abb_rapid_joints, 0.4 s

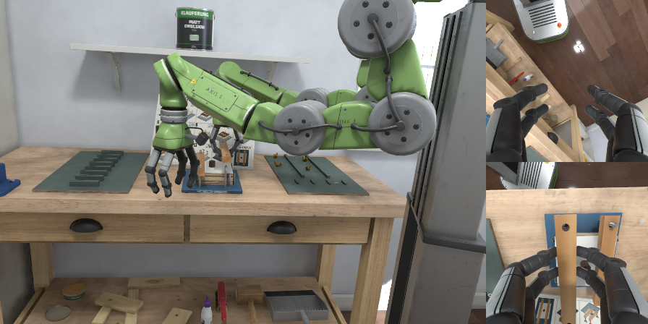R joints 14 -14 83 39 53 -138 16, 500 -301 1004, -1 0 -100, 92 38 -1, 21, tips 18 -19 145, 18 19 146, -18 19 146, -18 -18 146. L joints -10 -22 89 44 57 -143 -38, 482 127 1024, 0 -1 -100, 25 97 -1, 60, tips 18 38 147, 18 -38 147, -18 -38 146, -18 38 146. Torso joints 803. Base. Camera 106 893 1323, 26 -93 -27, -96 -28 6
T_ROB_R: MoveAbsJ [13.7,-13.7,82.7,38.6,52.5,-138.4,16.4], vmax, fine, tool0;
T_ROB_R: g_MoveTo 21.1;
T_ROB_R: Set_thumb [18.3,-18.5,145.2];
T_ROB_R: Set_index [18.4,18.6,145.6];
T_ROB_R: Set_middle [-18.4,18.8,145.7];
T_ROB_R: Set_ring [-18.4,-18.4,145.6];
T_ROB_L: MoveAbsJ [-9.8,-21.8,89.1,43.6,56.9,-143.4,-38.0], vmax, fine, tool0;
T_ROB_L: g_MoveTo 59.6;
T_ROB_L: Set_thumb [18.4,38.0,146.7];
T_ROB_L: Set_index [18.4,-37.5,146.6];
T_ROB_L: Set_middle [-18.4,-38.0,146.4];
T_ROB_L: Set_ring [-18.4,37.8,146.3];
Set_torso [802.6];
Set_base [0.0,0.0,0.0];

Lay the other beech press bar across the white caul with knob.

T_ROB_R: MoveAbsJ [13.7,-14.2,81.9,39.5,51.8,-137.2,15.5], vmax, fine, tool0;
T_ROB_R: g_MoveTo 6.5;
T_ROB_R: Set_thumb [18.3,7.5,132.1];
T_ROB_R: Set_index [18.4,-20.4,122.6];
T_ROB_R: Set_middle [-18.4,-20.3,122.7];
T_ROB_R: Set_ring [-18.4,19.5,122.7];
T_ROB_L: MoveAbsJ [-9.7,-21.7,89.0,43.6,56.9,-143.3,-38.0], vmax, fine, tool0;
T_ROB_L: g_MoveTo 60.0;
T_ROB_L: Set_thumb [18.4,38.0,146.8];
T_ROB_L: Set_index [18.4,-37.7,146.2];
T_ROB_L: Set_middle [-18.4,-38.0,146.0];
T_ROB_L: Set_ring [-18.4,38.0,146.1];
Set_base [0.0,-0.1,0.0];
